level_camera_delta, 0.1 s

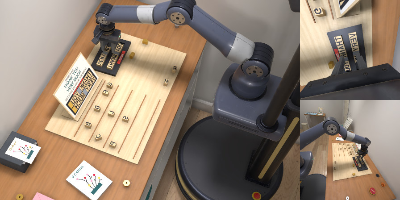R -127 1534 1274, 0 100 1, -97 0 25, 36. Base. Camera 1617, 3 84 55, 100 -4 0

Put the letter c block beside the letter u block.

R508498435499486500500 B500500500
